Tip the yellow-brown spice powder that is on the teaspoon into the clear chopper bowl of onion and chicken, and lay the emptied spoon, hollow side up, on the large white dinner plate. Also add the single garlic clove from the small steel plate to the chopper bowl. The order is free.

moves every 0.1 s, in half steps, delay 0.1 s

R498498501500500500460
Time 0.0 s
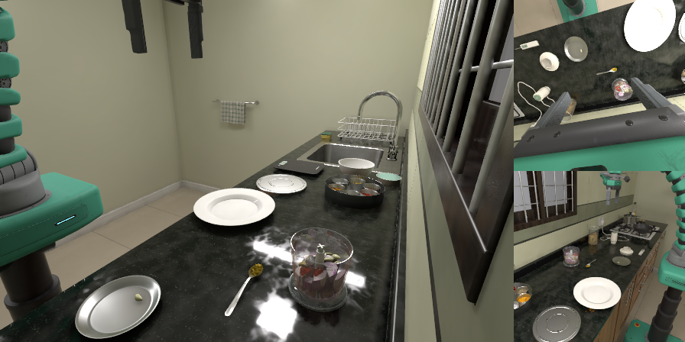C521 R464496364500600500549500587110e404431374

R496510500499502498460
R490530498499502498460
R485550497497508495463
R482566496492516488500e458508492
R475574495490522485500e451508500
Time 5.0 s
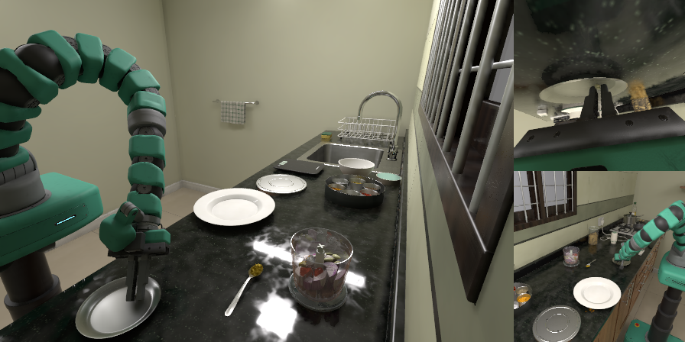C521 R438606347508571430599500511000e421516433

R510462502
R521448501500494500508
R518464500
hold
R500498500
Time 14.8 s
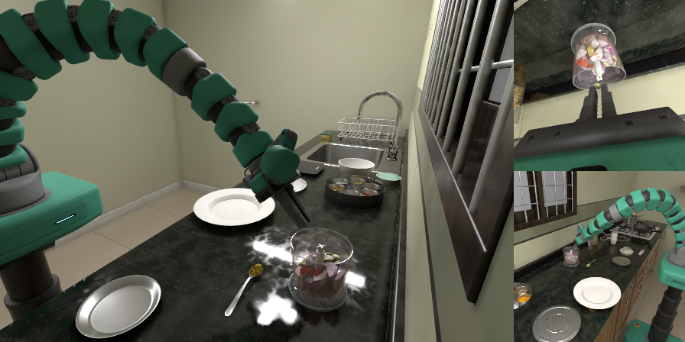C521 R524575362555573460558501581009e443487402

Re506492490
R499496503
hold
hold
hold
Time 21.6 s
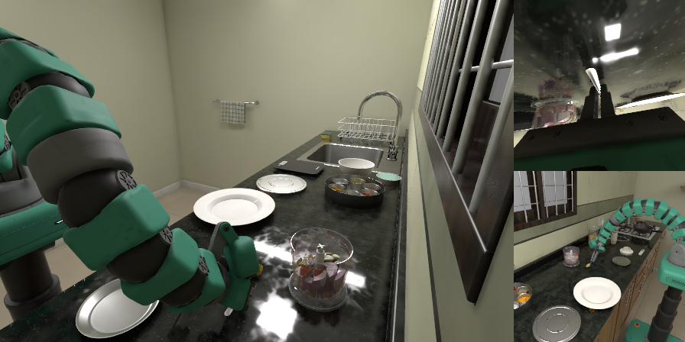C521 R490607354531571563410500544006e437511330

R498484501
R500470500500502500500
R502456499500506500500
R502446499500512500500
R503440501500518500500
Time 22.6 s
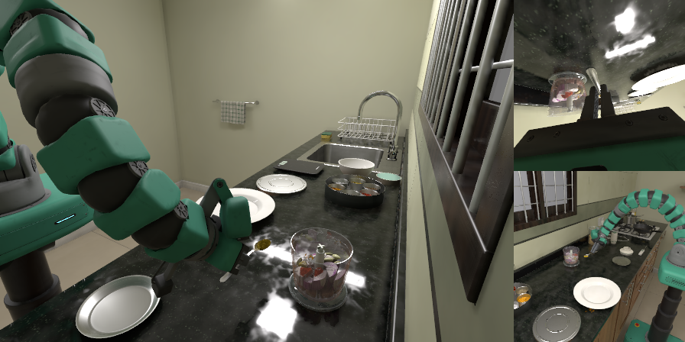C521 R491587354544571555422500563006e433492342

R500498500
hold
hold
hold
R500484500500504500500
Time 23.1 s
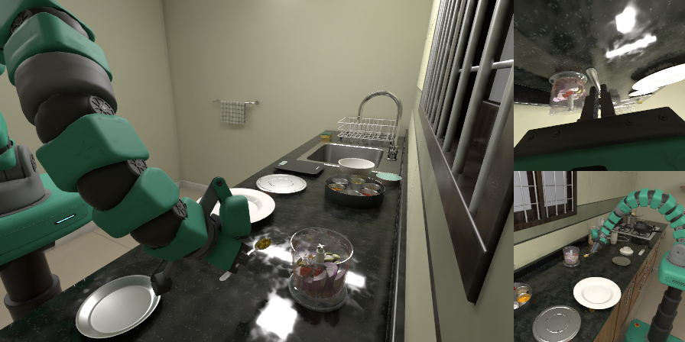C521 R491587353544571555422500563006e433493342

R502468499500508500500
R506452499500514500500
R513444495500520500500
R528440493500524500500
R541446488500528500500
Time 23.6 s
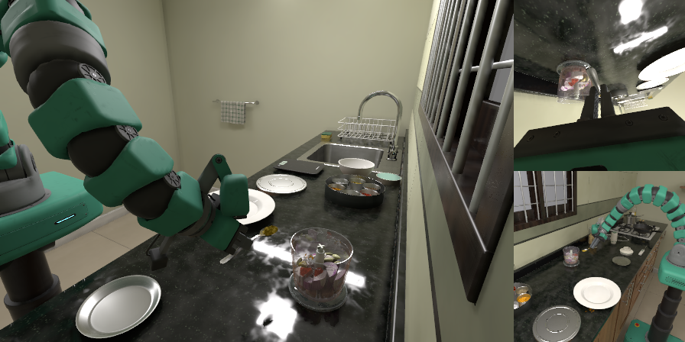C521 R495575352552571548433500574006e430483348

R552464487500528500500
R555484490500524500500
R546502492499520498500
R533508499499516498500
R520510503
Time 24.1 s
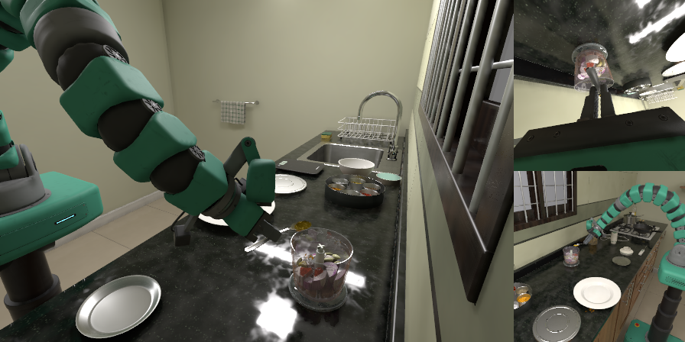C521 R508572350561571536450499587006e433482352

R511508503499502498500
R504504503
hold
hold
hold
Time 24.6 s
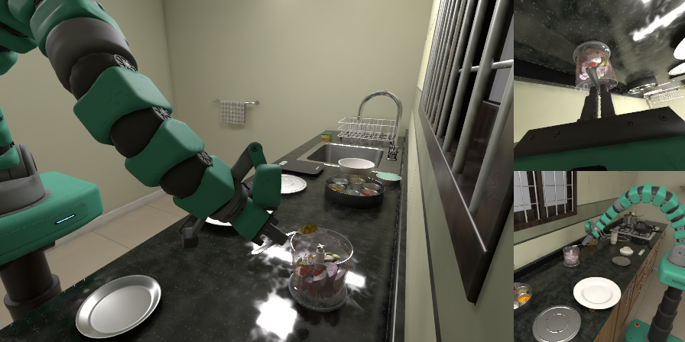C521 R509574350561571535450500587006e434483352

R502498504489500497500
R503498505477502494500
R504498507469500491500
R503500505463500490500
R504498507463500490500e499494568
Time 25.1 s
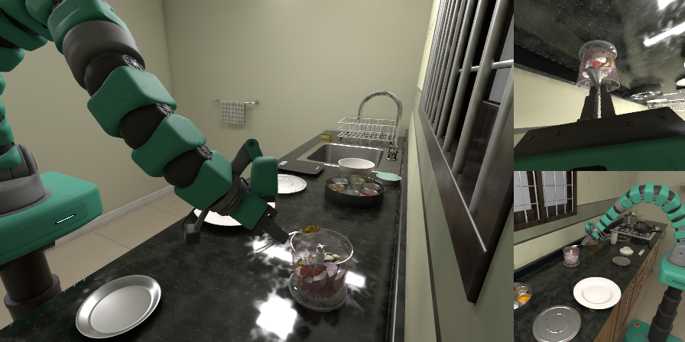C521 R510574352567572518451525584006e434482364

R504496507461498491500e500500570
R502500504463498490500
R505500504463498490500
R502496504461498491500
R500494500462496488500e486542588
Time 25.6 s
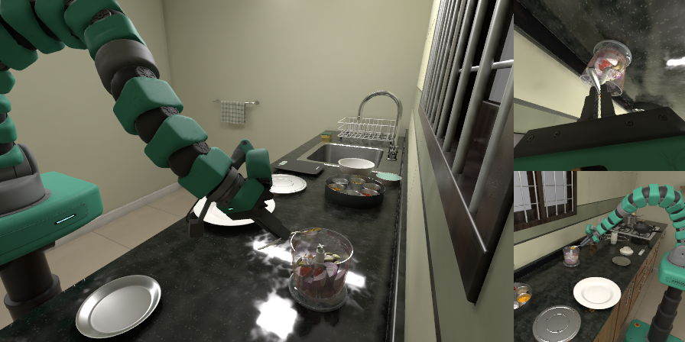C521 R511574353574567496453556568006e433487385

R497492499462496488500e485544580
R499492498463496490500e486544570
R501492502463494490500
R500492500463494490500e487550558
R498492501464494487500
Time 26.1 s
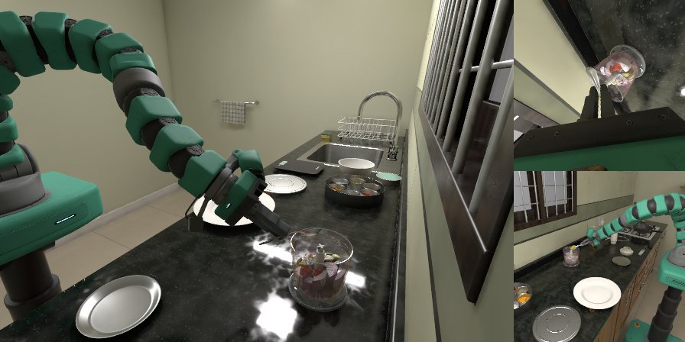C521 R511573353582554480457581541006e429499404

R500496500465494489500
R501494502465492489500
R501494502465492489500
R500494500464492491500
R500494500464490491500
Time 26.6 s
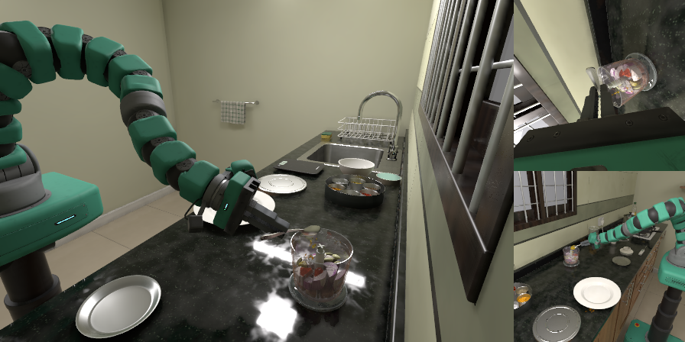C521 R512572353588538472463592511006e428509412

R501494502465490489500e505532511
R501492502468490490500e511528503
R501494502473490491500e511522495
R498496501478492493500e511516495
hold
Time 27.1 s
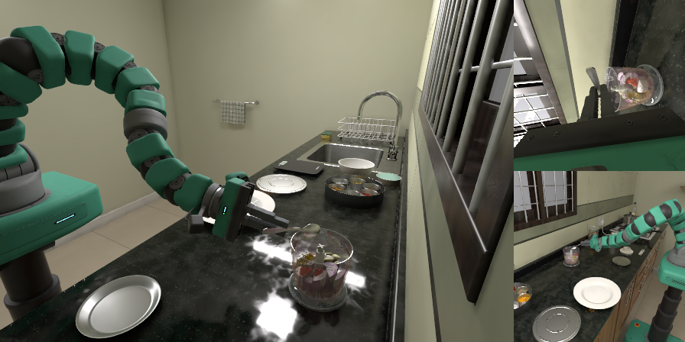C521 R512571353593523471472594482006e430516413

R500496500496498497500
hold
R499498498500500500500
R497498499
hold
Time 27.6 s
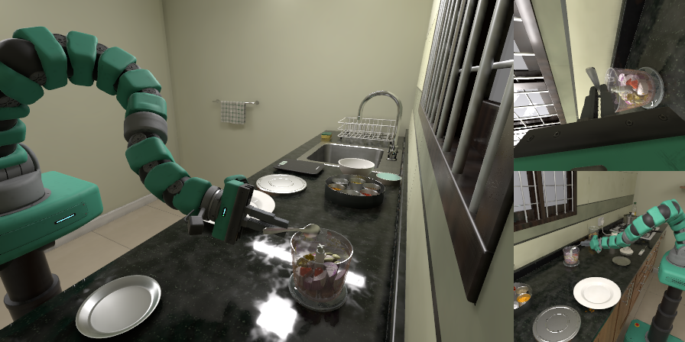C521 R512571353594521472472594480006e430516412

hold
hold
R494484514503500501500
R487472531506500504500
R481476550515502508500
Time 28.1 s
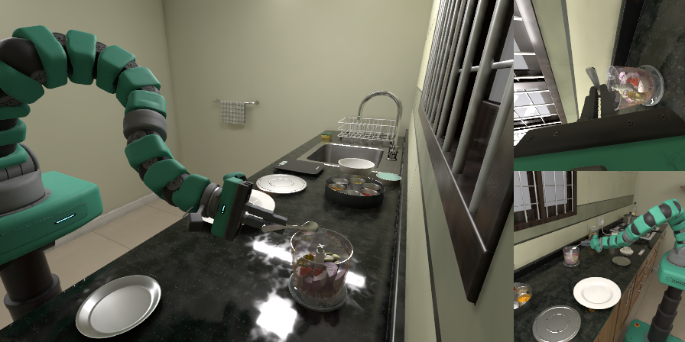C521 R510568356593523472471594482006e428513415

R477490566525502514500e494410514
R475504574531502518500e492404502
R471510575534502518500e485418501
R470512578534500518500
R471516575534500518500
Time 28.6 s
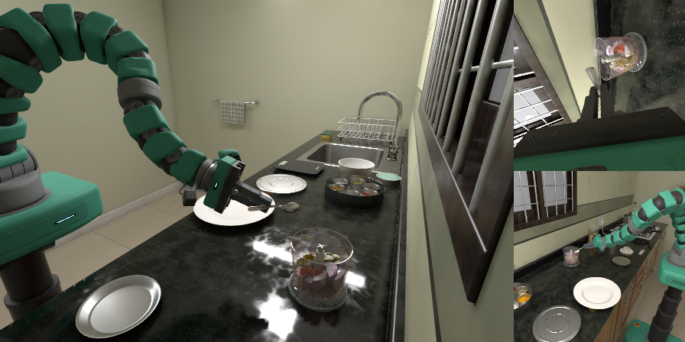C521 R503569375588543480458590509006e424492418

R473516574535500520500
R474516576535500520500
R472520573534500518500
R472522573534500518500
R474522572535500520500
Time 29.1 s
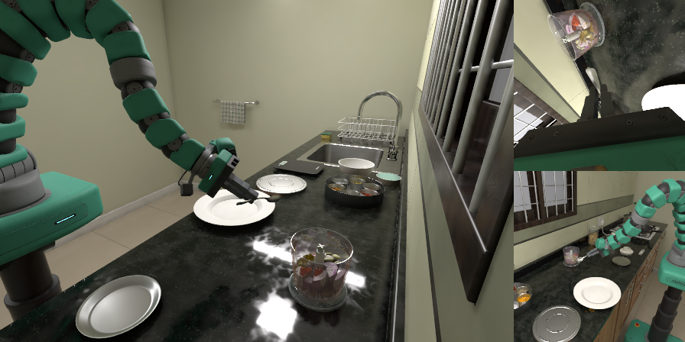C521 R496575395579561495445575536006e422479412

R473524570535500520500
R473524570534498518500
R473526570534498518500
R473528570537500519500
R472528568536500518500
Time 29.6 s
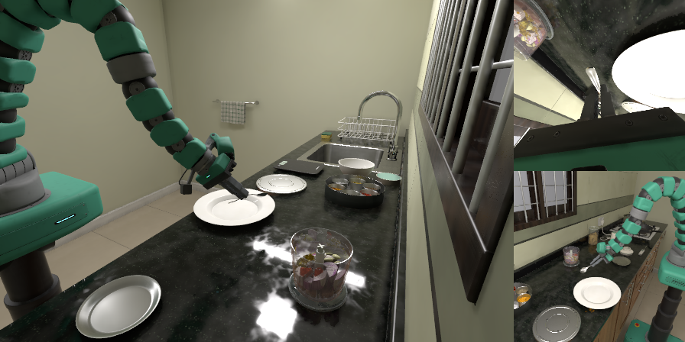C521 R488583416567572518434547559006e425477399

R472530568536500518500
R474532567534500518500
R475534565534498518500
R474534563536500518500
R478534558535500516500
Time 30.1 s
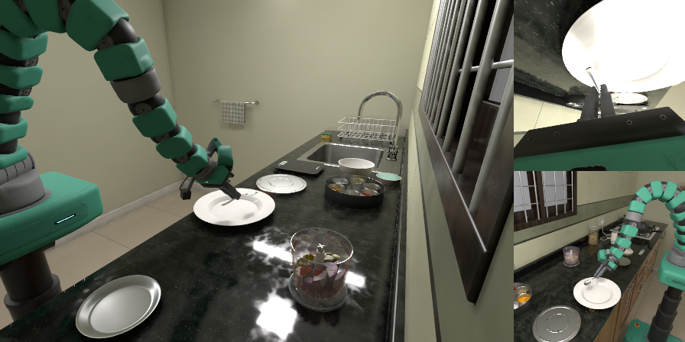C521 R481592432556574538430518569006e431488384

R482536552530500514500
R484534539522500511500
R488528529514500506500
R490522516
R495514507
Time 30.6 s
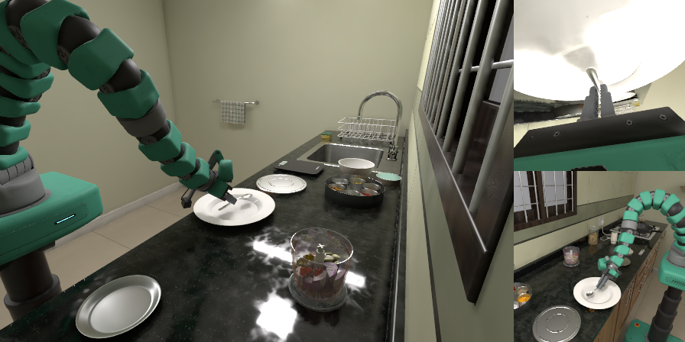C521 R478601441550571550429500571006e434504376

R497506504
hold
hold
R500496500
hold
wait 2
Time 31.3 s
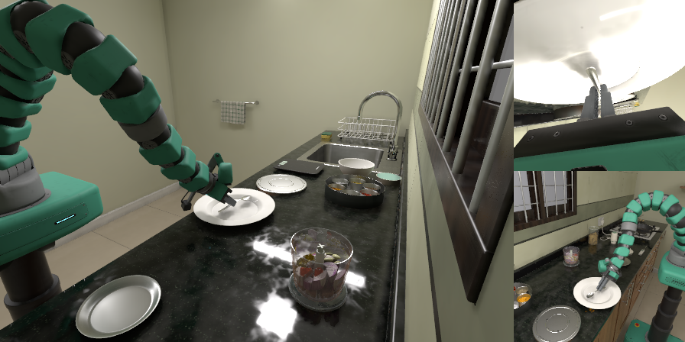C521 R478602442550571550429500571006e435505377

R500506500
R500514500
R498512501
R498508501500500500522
R498504501e499512494
hold
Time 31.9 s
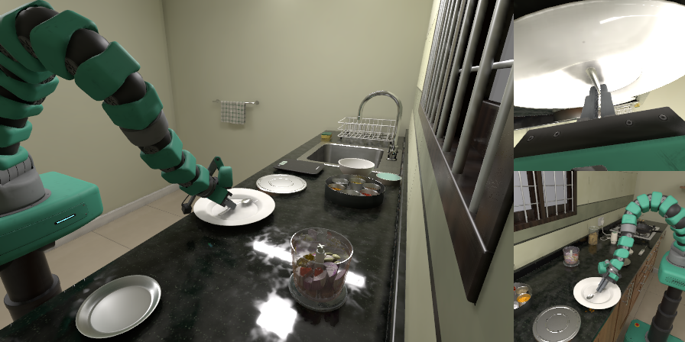C521 R478605442550571550429500570026e435508376

R498498501
R500496500
R497482499
R495464498
R492444493
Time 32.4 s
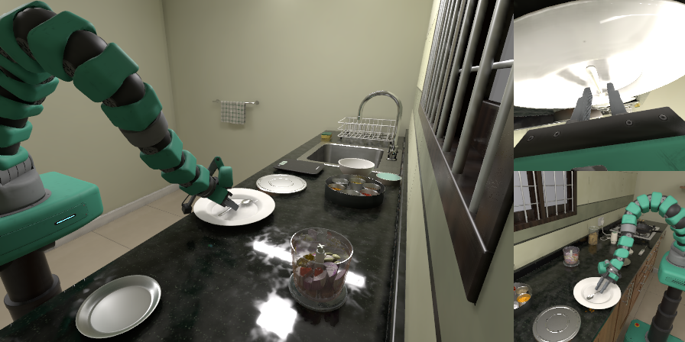C521 R477603442550571550429500571028e434505376

R490432489500498500540
R486434487500498500540
R488438486500500500540
R488450486500500500536
R491464491
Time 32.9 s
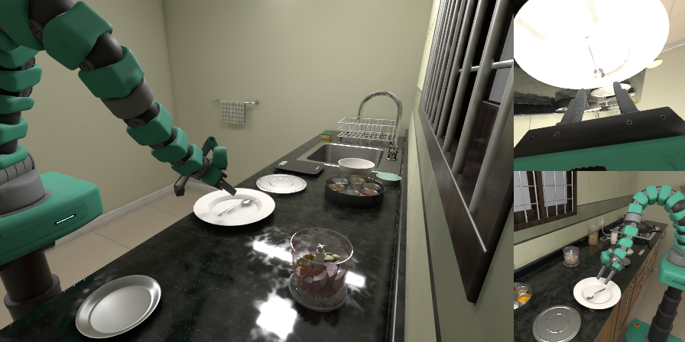C521 R474586438550571550429500570070e426489373

R494480496
hold
R498500501
hold
hold
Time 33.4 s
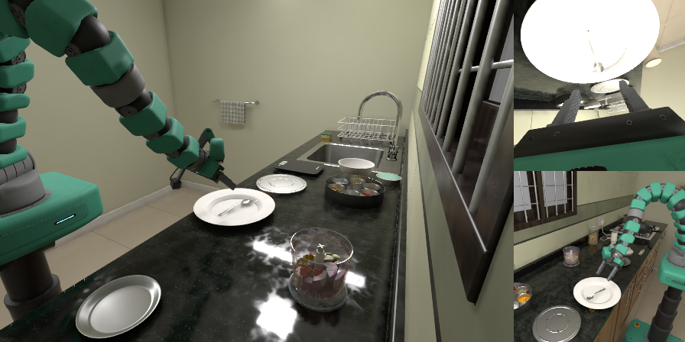C521 R473583437550571550429500570070e424487372

hold
hold
hold
hold
hold
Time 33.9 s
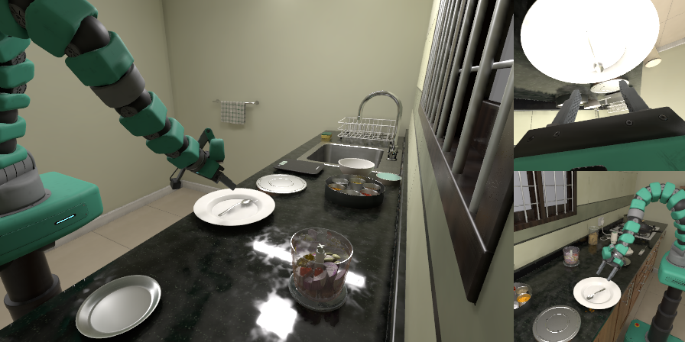C521 R473583437550571550429500570070e424487372

hold
hold
hold
hold
hold
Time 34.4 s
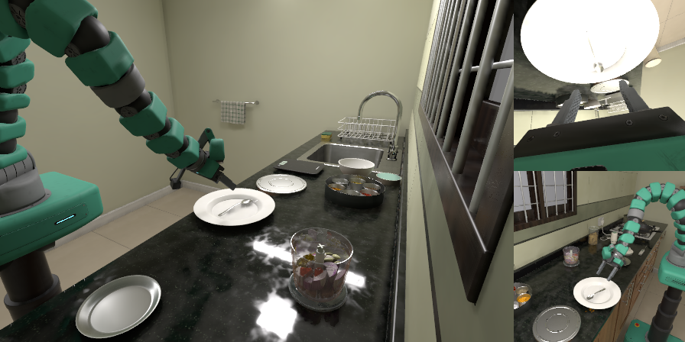C521 R473583437550571550429500570070e424487372

done
